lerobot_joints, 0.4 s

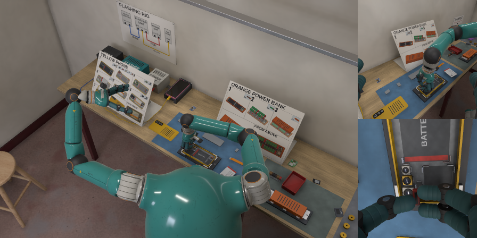R joints 81 21 -67 83 64 -93 -70, 476 27 40, 13 -5 -99, -81 56 -14, 2, tips 0 -11 130, 12 8 131, -12 8 131. L joints 44 64 19 91 -54 92 -130, 440 308 421, 24 -93 -30, -97 -24 -4, 126, tips 0 75 145, 12 -74 147, -12 -74 147. Torso joints 477. Base. Camera -710 -16 1609, 66 5 -75, 5 -100 -3
{"right_j1.pos": 81.2, "right_j2.pos": 20.9, "right_j3.pos": -66.9, "right_j4.pos": 83.2, "right_j5.pos": 64.3, "right_j6.pos": -92.9, "right_j7.pos": -70.0, "right_grip.pos": 1, "right_thumb_x.pos": 0.0, "right_thumb_y.pos": -10.8, "right_thumb_z.pos": 129.6, "right_index_x.pos": 11.5, "right_index_y.pos": 8.0, "right_index_z.pos": 131.0, "right_middle_x.pos": -11.5, "right_middle_y.pos": 8.1, "right_middle_z.pos": 130.8, "left_j1.pos": 44.2, "left_j2.pos": 64.5, "left_j3.pos": 19.5, "left_j4.pos": 91.0, "left_j5.pos": -54.1, "left_j6.pos": 92.0, "left_j7.pos": -129.7, "left_grip.pos": 100, "left_thumb_x.pos": 0.0, "left_thumb_y.pos": 75.1, "left_thumb_z.pos": 145.4, "left_index_x.pos": 11.5, "left_index_y.pos": -74.1, "left_index_z.pos": 146.5, "left_middle_x.pos": -11.5, "left_middle_y.pos": -74.1, "left_middle_z.pos": 146.5, "t1.pos": 476.6, "forward.pos": 0.0, "left.pos": 0.0, "turn_left.pos": 0.0}

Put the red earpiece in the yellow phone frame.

{"right_j1.pos": 81.0, "right_j2.pos": 20.5, "right_j3.pos": -67.2, "right_j4.pos": 82.7, "right_j5.pos": 63.9, "right_j6.pos": -92.6, "right_j7.pos": -70.0, "right_grip.pos": 0, "right_thumb_x.pos": 0.0, "right_thumb_y.pos": -5.3, "right_thumb_z.pos": 126.3, "right_index_x.pos": 11.5, "right_index_y.pos": 3.7, "right_index_z.pos": 128.7, "right_middle_x.pos": -11.5, "right_middle_y.pos": 4.0, "right_middle_z.pos": 128.5, "left_j1.pos": 44.2, "left_j2.pos": 64.4, "left_j3.pos": 19.5, "left_j4.pos": 91.0, "left_j5.pos": -54.1, "left_j6.pos": 92.0, "left_j7.pos": -129.7, "left_grip.pos": 100, "left_thumb_x.pos": 0.0, "left_thumb_y.pos": 75.2, "left_thumb_z.pos": 145.4, "left_index_x.pos": 11.5, "left_index_y.pos": -74.1, "left_index_z.pos": 146.5, "left_middle_x.pos": -11.5, "left_middle_y.pos": -74.1, "left_middle_z.pos": 146.5, "t1.pos": 476.6, "forward.pos": 0.0, "left.pos": -0.1, "turn_left.pos": 0.0}
